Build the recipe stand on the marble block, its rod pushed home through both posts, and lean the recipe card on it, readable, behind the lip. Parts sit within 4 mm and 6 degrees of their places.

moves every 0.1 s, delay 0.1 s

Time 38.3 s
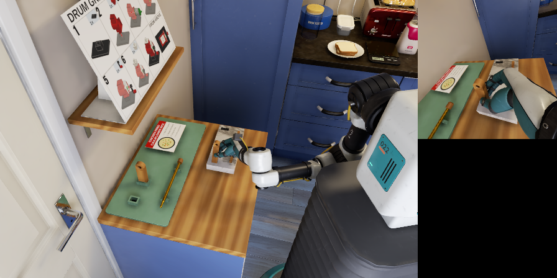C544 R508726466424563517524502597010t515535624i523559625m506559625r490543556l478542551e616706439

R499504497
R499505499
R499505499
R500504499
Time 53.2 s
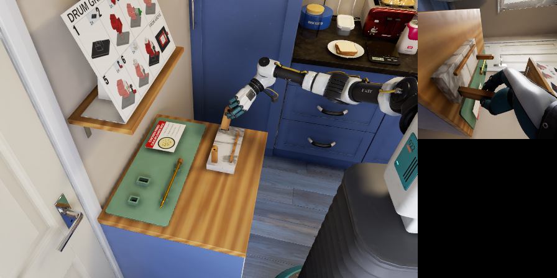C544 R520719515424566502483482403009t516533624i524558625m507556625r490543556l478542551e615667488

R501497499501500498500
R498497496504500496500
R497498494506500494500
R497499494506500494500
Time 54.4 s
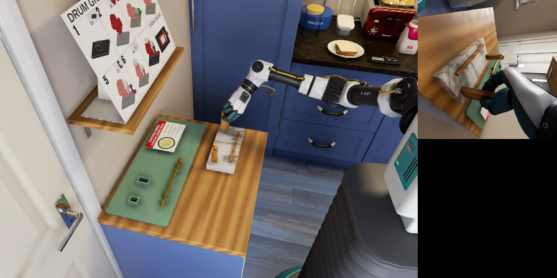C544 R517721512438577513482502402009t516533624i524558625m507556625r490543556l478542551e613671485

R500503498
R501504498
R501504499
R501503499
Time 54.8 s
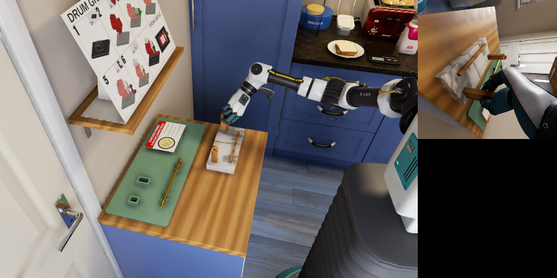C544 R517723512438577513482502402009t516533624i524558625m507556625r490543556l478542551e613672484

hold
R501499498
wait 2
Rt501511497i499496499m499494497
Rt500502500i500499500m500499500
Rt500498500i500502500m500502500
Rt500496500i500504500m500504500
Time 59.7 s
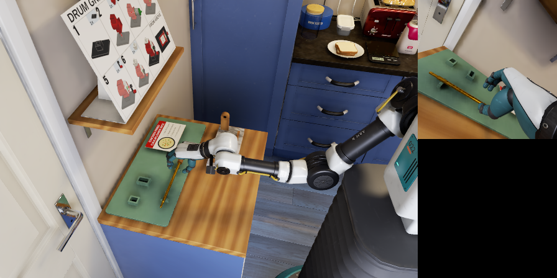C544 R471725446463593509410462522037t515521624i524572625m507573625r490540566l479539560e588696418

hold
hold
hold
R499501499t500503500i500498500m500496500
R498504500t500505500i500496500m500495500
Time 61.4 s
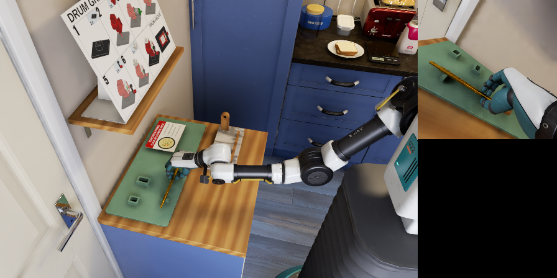C544 R467737448464593510410463522010t515533624i524559625m507557626r490540566l479539560e583693420

Rt500505498i499499499m499496498r500500499l500500499
Rt501510497i499497499m499493497r500500497l500500497
Rt501513495i499495498m499492496l501500497
Rr500500497
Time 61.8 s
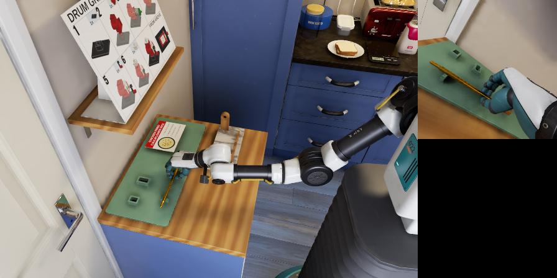C544 R467738448464593510410463522006t515536624i523557625m506556625r490540564l478539558e583693420

Rt501512496i499495499m500492497r500500497l501501498
R500492499l501500498
R501485501r500500497l500500498
R502478510m499492496r500500497l500500498
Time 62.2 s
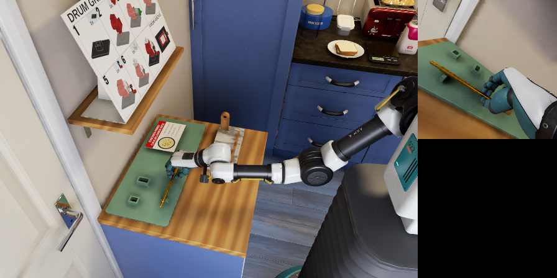C544 R466736448464593510410463522005t515536624i523556625m507556626r491540561l479540555e583693420

R504475523
R507479537r500501497l500501498
R510487546
R514492550
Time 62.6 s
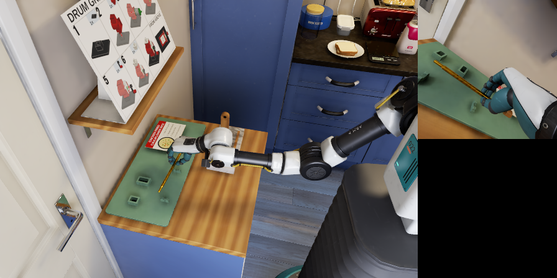C544 R468728460464593510410463522005t515536624i523557625m506555625r491540558l479540553e584693426

R516492549m500494497r499501499l500501498
R519493548500500500500
R521493547
R524495546499500500500r500502499
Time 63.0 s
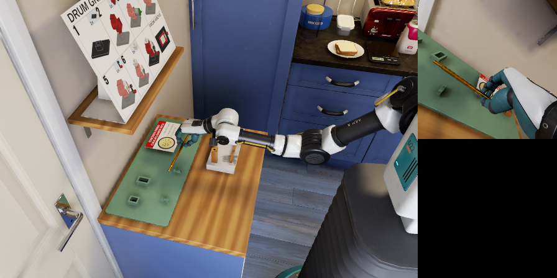C544 R474726479464593509410463522005t515536624i523557625m507555625r490541557l478541551e588692441

R524495546
R524495546500499500500
R524495546
R523494546500500501500
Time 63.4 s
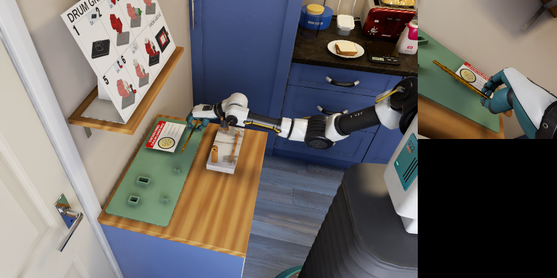C544 R485725502464593508410463522005t515536624i523557625m507555625r490543556l478542551e595690456

R522492546500501502500
R522491546501502501500
R524491546501502501500
R525491544501503502500
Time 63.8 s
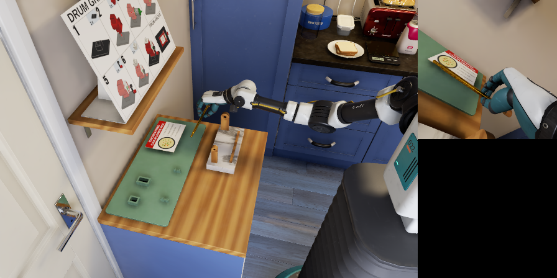C544 R494723523463592509411462523005t515536624i523557625m507555625r490543556l478542551e600683469

R527491543501503502500
R531491541501502501500
R534491538500502501500
R538493533500501500500
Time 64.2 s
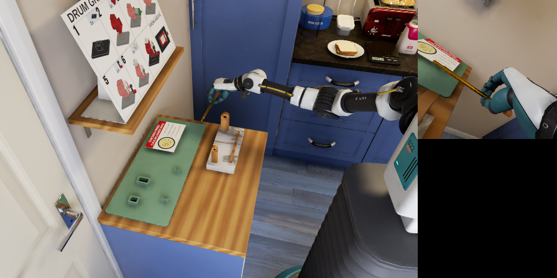C544 R506720543461591511412459526005t515536624i523557625m507555625r490543556l478542551e605676479

R542492528500499499500
R543492519500497499500
R538492508500496499500
R523496497500497499500t499512496i499495497
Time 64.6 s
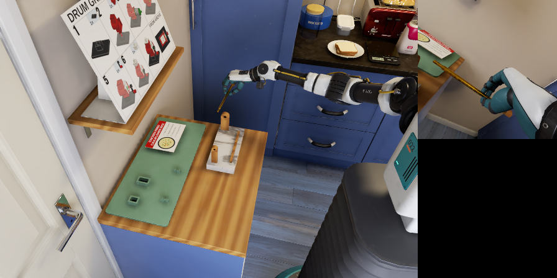C544 R523718554461592510411460524005t515536624i523557625m507555625r490543556l478542551e617668488

R507500489
R499501489
hold
hold
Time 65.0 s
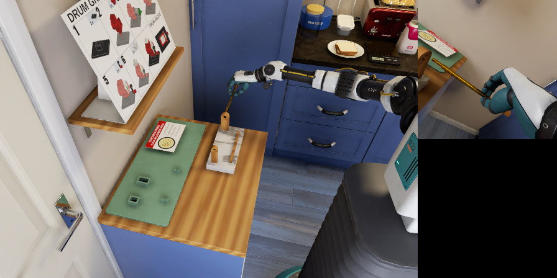C544 R526719552462592510411460522005t515536624i523556624m507555625r490543556l478542551e625666490

hold
R500498497500498500500
R500497496501497500500
R499496496502497499500
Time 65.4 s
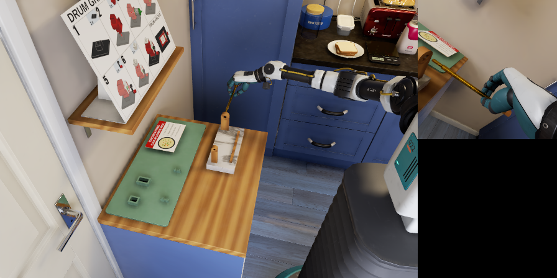C544 R526719552461592509410461521005t515536624i523556624m507555625r490543556l478542551e624666490

R499496496501497499500
hold
hold
R501497498501500500500
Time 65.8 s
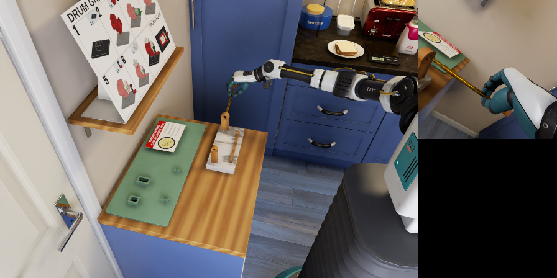C544 R526718551462592509410461517005t515536624i523556624m507555625r490543556l478542551e623665490

hold
hold
hold
hold
R501497497
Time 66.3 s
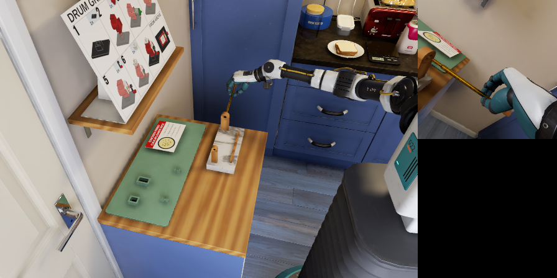C544 R526718551462592509410461517005t515536624i523556624m507555625r490543556l478542551e623665490

R500497495
R500496494
R500497494
R500497494
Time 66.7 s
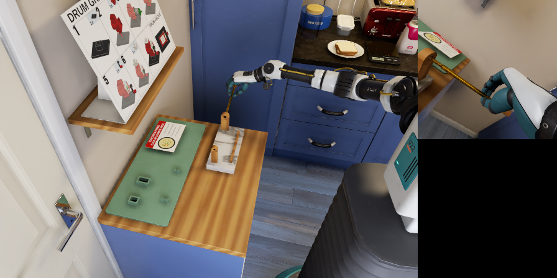C544 R525718551462592509410461517005t515536624i523556624m507555625r490543556l478542551e624665490

R499497493
R499497494
R500497495
R500498495
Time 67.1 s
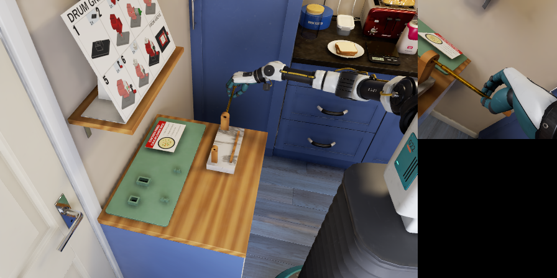C544 R525718549462592509410461517005t515536624i523556624m507555625r490543556l478542551e625666490

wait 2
R501497498
hold
R500497496
R499497492
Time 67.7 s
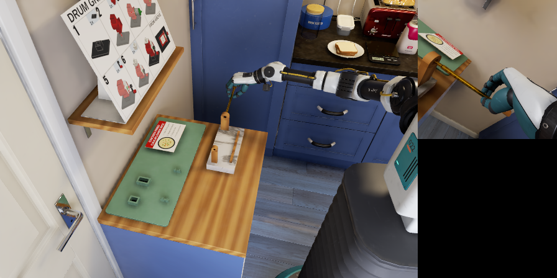C544 R525718548462592509410461517005t515536624i523556624m507555625r490543556l478542551e626666490

R498497487
R497497483
R496497478
R494498472
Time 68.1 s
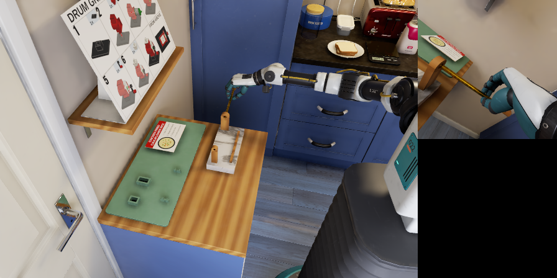C544 R524718544462592509410461517005t515536624i523556624m507555625r490543556l478542551e628667490

R493498468
R492498467499500501500
R493498469498500501500
R494499471496500501500
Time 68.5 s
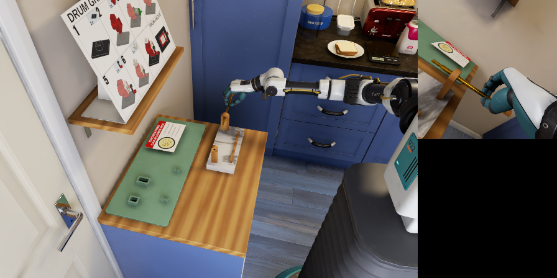C544 R521718532462592509410461517005t515536624i523556624m507555625r490543556l478542551e632671488

R496499477496500501500
R496499482496500501500
R498498489
R499497494
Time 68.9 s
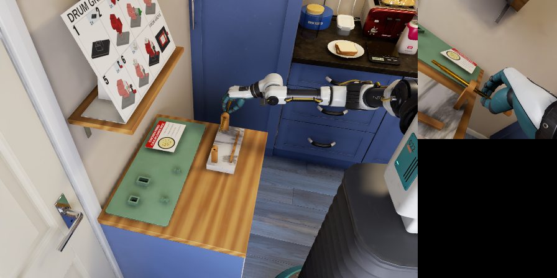C544 R519719522461592504410461520005t515536624i523556624m507555625r490543556l478542551e633674485

Rt500511497i500496499m499492497
hold
hold
Rt500506498i500498499m500496498
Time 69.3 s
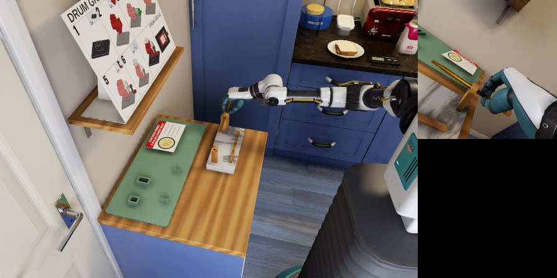C544 R518719521460592503410461520006t515535624i523556624m507555626r490543556l478542551e633675485

Rt500500499i499500500m500501500
Rt500498500i500503500m500503500
Rt500496500i500505500m500505500
Rt500490500i500512500m500514499r500499502l500499501
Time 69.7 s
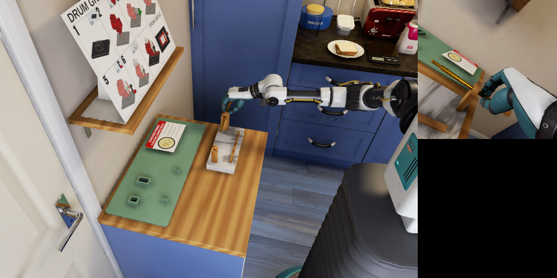C544 R518718521460592503410460520008t515533624i523557624m507556626r490543556l478542551e633674485

R501499498t500487500i500513501m500516500r500497503l500498505
Rt500491500m500512500r500498506l500499504
Rt500495500i501505501r500499504l501498504
Ri501502500l501499504
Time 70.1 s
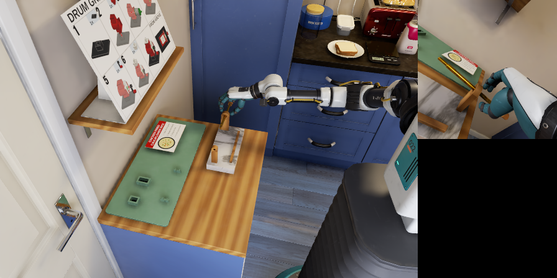C544 R518718521460592503410460520034t515522624i523570625m507572626r490541559l478540554e634674485

Rr500500502l501499504
R501496499i500501500r500500502l500501503
R503491498r500500502l500500502
R506484496r500500502l500500501
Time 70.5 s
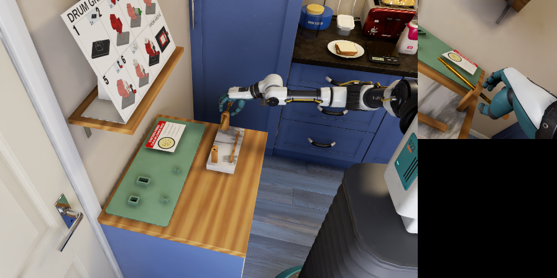C544 R518718521460592503410461520037t515521624i524572625m507573626r490541563l479539558e634674485

R508477492499500500500r500500502
R505477482496501501500r500500502
R498482470494502501500
R494488463493502501500
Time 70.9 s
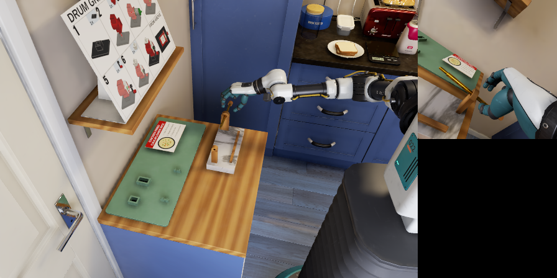C544 R521711517460592501411460521037t515521624i524573625m507573626r490541565l478539559e639666490

R493490464493502502500
R494492470494502501500
R496494480495501501500
R498496489
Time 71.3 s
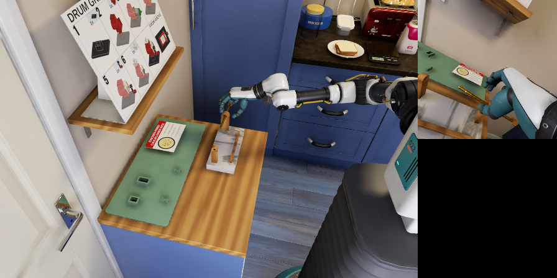C544 R518707503458591494412461528037t515521624i524573625m507573626r490541566l479539559e640670488

R500498495499500500500
hold
hold
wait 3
R499500499
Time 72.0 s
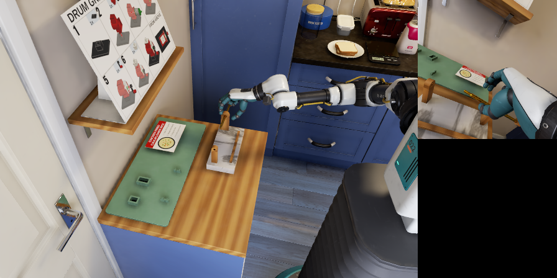C544 R518706500458590492412462529037t515521624i524573625m507573626r490541566l479539559e640671487

hold
hold
hold
R498502498t500504500i500495500m500494499
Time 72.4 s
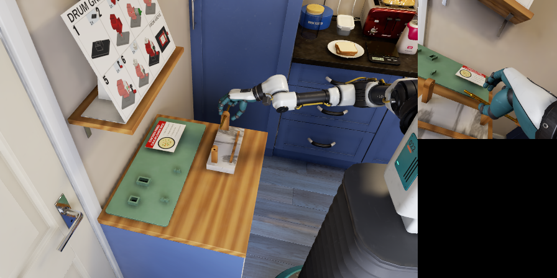C544 R518706500458590492412462529037t515521624i524573625m507573626r490541566l479539559e639671487

R496507497
R493513497t500504500i500495500m500494500
R490517496t500504500i500495500m500496500
R491515496501501500500i500495500m500496500
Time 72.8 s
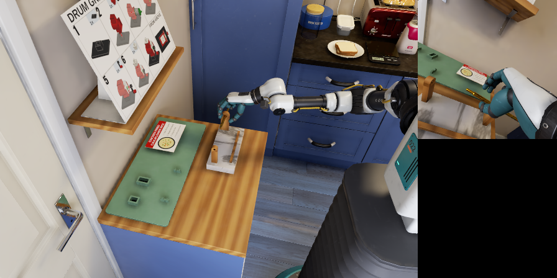C544 R515711499458590491412462529028t515525624i524568625m507567625r490541566l479539559e637677483

R494509497t500503500i500495500m500495500
R498504499500500500500t500504500i500495500m500495500
Ri500495500m500495500
Rt500504500i500495500m500495500
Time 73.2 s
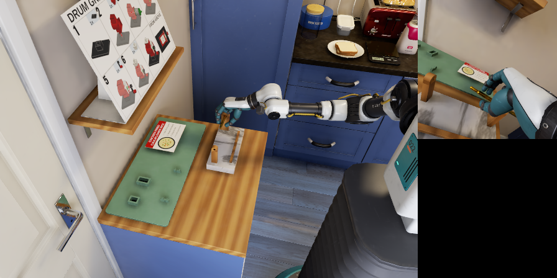C544 R513715499458590492412462530018t515529624i524561625m507561625r490541566l479539559e633683478

Rt500504500i500495500m500495500
Rt500504500
Rt500504500
Rt500504500
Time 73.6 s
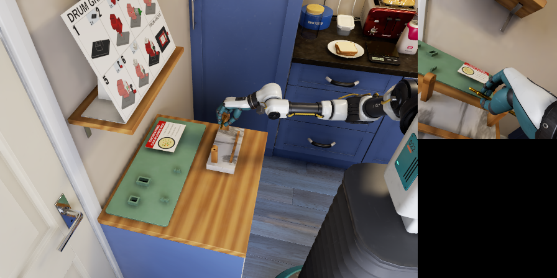C544 R513715499458590492413462530009t515533624i524556626m507557625r490541566l479539559e633683478

Rt500502499i500498499m499498499
Rt501507498i499495498m499495498r500500499l500501499
Rt501512496i498493498m499493497r500500497l501500497
Rt501513496i498493498m500493497
Rt501513496m500493497r500500497l501501497
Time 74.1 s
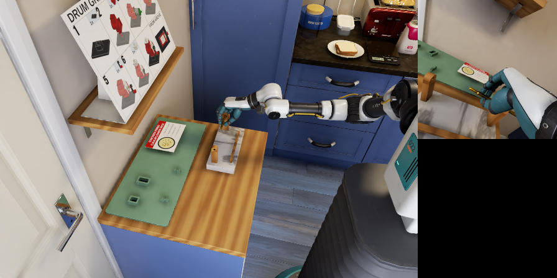C544 R513715499458590492412462530006t515534624i524555625m506555625r490541565l479539558e633683478

Rr500500497l501501497
R500500498502500500500
R500501497505500499500t501513496r500500497l500500498
R499502497506500498500
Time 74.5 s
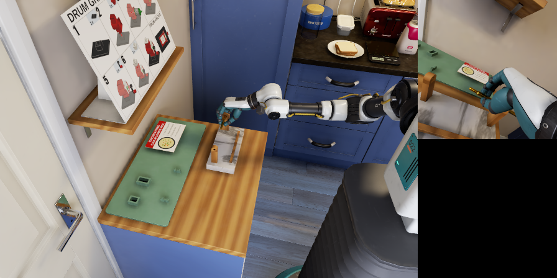C544 R513715499458590493412461529005t515534624i523554625m507555625r490541561l479540555e633684477

R499503496507500498500r500501497l500500498
R498504491508500498500
R497504486508500498500
R495502480506500499500r499501498l500501499
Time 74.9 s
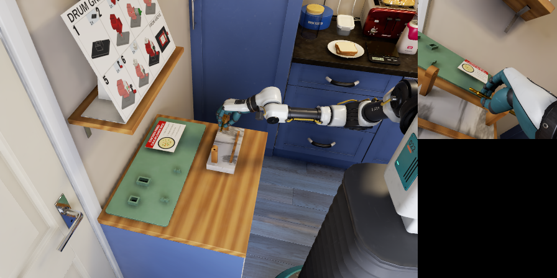C544 R513717497460592502411461525005t515534624i523554625m507555625r491541558l479540553e632688473

R493500475505500499500
R493499473
R493499473r500501499l500501499
R495500477
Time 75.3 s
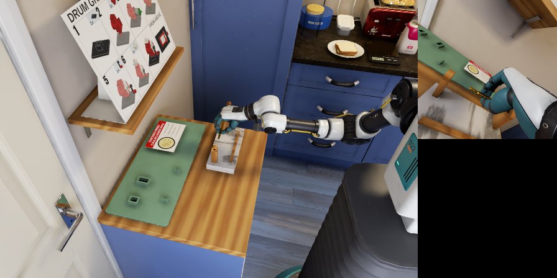C544 R511718488462592509411461522005t515534624i523554625m507555625r490542556l479541552e628695463

R496499483
R498498490
hold
hold
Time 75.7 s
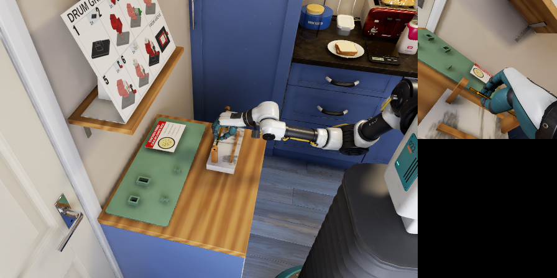C544 R509718481462592509411461522005t515534624i523554625m507555625r490543556l478542551e626699456

hold
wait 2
R499498498
R499498497
R498498496
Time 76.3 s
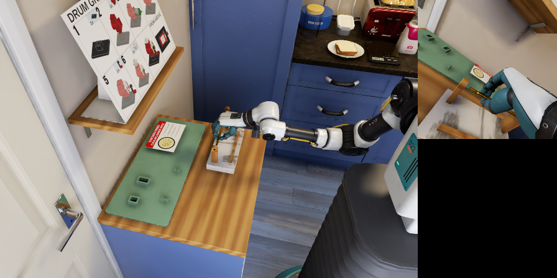C544 R509718481462592509411461522005t515534624i523554625m507555625r490543556l478542551e626699456

R498497495501500500500
R498498494
R499498494
R499498494
